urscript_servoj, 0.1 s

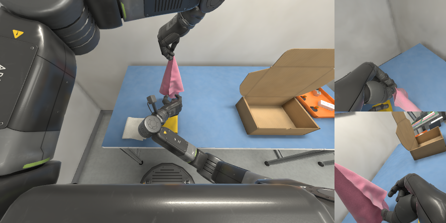R joints 21 -5 -58 105 -64 -105 141, 459 -23 946, 93 8 -35, 8 -100 0, 17, tips 15 24 124, 15 70 125, 6 44 74, -10 40 66, -22 39 60. L joints 117 -4 -99 65 88 -111 152, 531 -18 1132, 28 -13 -95, -12 -99 10, 0, tips 17 -50 123, 23 -56 127, 5 -42 122, -13 -47 122, -28 -49 110. Torso joints 296. Base. Head 0 54. Camera 83 0 1374, 55 0 -83, 0 -100 0
servoj([0.3751, -0.0792, -1.0094, 1.8343, -1.1142, -1.8309, 2.4693]) # right
rq_move(209) # right
set_thumb([0.015, 0.024, 0.124]) # right
set_index([0.015, 0.070, 0.125]) # right
set_middle([0.006, 0.044, 0.074]) # right
set_ring([-0.010, 0.040, 0.066]) # right
set_little([-0.022, 0.039, 0.060]) # right
servoj([2.0460, -0.0765, -1.7351, 1.1357, 1.5331, -1.9304, 2.6453]) # left
rq_move(255) # left
set_thumb([0.017, -0.050, 0.123]) # left
set_index([0.023, -0.056, 0.127]) # left
set_middle([0.005, -0.042, 0.122]) # left
set_ring([-0.013, -0.047, 0.122]) # left
set_little([-0.028, -0.049, 0.110]) # left
set_torso([0.296])
set_base([0.000, 0.000, 0.0000])
set_head([-0.0003, 0.9482])

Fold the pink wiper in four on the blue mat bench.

servoj([0.4529, -0.0811, -1.0235, 1.7491, -1.0532, -1.8721, 2.5306]) # right
set_middle([0.006, 0.043, 0.074]) # right
set_ring([-0.010, 0.040, 0.065]) # right
set_little([-0.021, 0.039, 0.060]) # right
servoj([2.0429, -0.0897, -1.7371, 1.1095, 1.5402, -1.9454, 2.6643]) # left
set_thumb([0.021, -0.085, 0.099]) # left
set_index([0.018, -0.026, 0.113]) # left
set_middle([0.006, -0.036, 0.118]) # left
set_base([0.000, 0.000, 0.0003])
set_head([0.0000, 0.9462])
